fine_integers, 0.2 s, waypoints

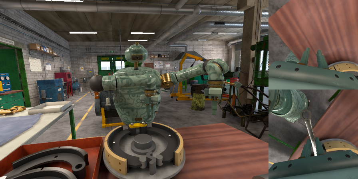R 395 57 104, 2 -1 -100, 56 83 0, 16. L 525 351 152, -1 0 -100, 80 -59 -1, 26. Base. Camera 1091 -60 358, -99 4 -14, 4 100 -4
39481,5672,10407,9074,29872,-149,1627,52534,35136,15221,-27991,-14116,80,2581,0,0,0

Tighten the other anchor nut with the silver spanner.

39889,5853,10407,9657,29670,-158,0,52563,35172,15216,-28049,-14021,78,2581,30,25,6
